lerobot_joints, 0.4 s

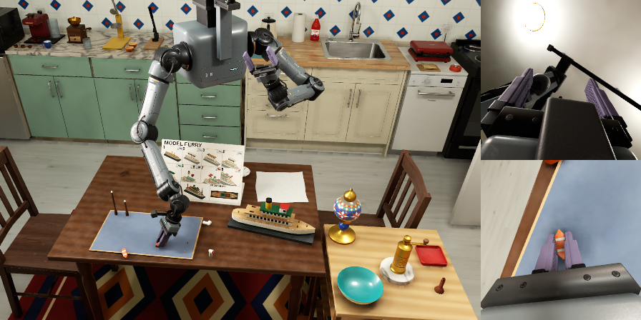R joints 10 33 -28 60 -21 -68 -45, 400 -501 28, -4 -50 -87, -100 9 0, 17. L joints 51 30 -71 116 44 37 -139, 384 -10 795, -12 -45 88, 78 50 37, 94. Torso joints 618. Base. Camera 1710 -924 1379, -70 44 -56, 53 85 1
{"right_j1.pos": 10.5, "right_j2.pos": 33.2, "right_j3.pos": -27.6, "right_j4.pos": 60.1, "right_j5.pos": -21.0, "right_j6.pos": -67.9, "right_j7.pos": -44.5, "right_grip.pos": 18, "left_j1.pos": 51.1, "left_j2.pos": 30.1, "left_j3.pos": -71.3, "left_j4.pos": 116.5, "left_j5.pos": 44.0, "left_j6.pos": 36.5, "left_j7.pos": -139.0, "left_grip.pos": 100, "t1.pos": 617.6, "forward.pos": 0.0, "left.pos": 0.0, "turn_left.pos": 0.0}

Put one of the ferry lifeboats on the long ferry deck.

{"right_j1.pos": 5.2, "right_j2.pos": 34.7, "right_j3.pos": -18.2, "right_j4.pos": 72.8, "right_j5.pos": -28.7, "right_j6.pos": -76.3, "right_j7.pos": -42.9, "right_grip.pos": 0, "left_j1.pos": 51.1, "left_j2.pos": 30.1, "left_j3.pos": -71.3, "left_j4.pos": 116.5, "left_j5.pos": 44.0, "left_j6.pos": 36.5, "left_j7.pos": -139.0, "left_grip.pos": 100, "t1.pos": 617.6, "forward.pos": 0.0, "left.pos": 0.2, "turn_left.pos": 0.0}
